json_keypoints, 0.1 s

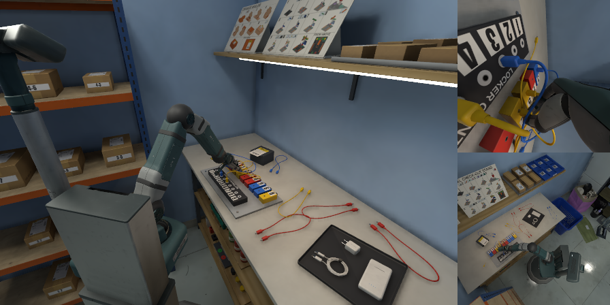R 664 -185 72, 33 -62 -72, 89 46 1, 0, tips 16 35 124, 16 57 126, 6 44 67. Base. Camera -438 -438 742, 86 25 -45, 26 -96 -3
{"arm": {"points": [625.1, -111.3, 158.1, 655.2, -190.1, 72.2, 673.3, -180.7, 72.3], "thumb": [15.6, 35.2, 124.1], "index": [16.3, 56.9, 125.6], "middle": [6.4, 44.4, 66.6]}, "base": [0.0, 0.0, 0.000]}

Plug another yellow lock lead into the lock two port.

{"arm": {"points": [624.9, -109.1, 158.1, 655.0, -187.8, 72.1, 672.8, -178.6, 72.2], "thumb": [18.6, 62.2, 112.1], "index": [21.6, 27.9, 111.6], "middle": [6.4, 44.3, 65.0]}}
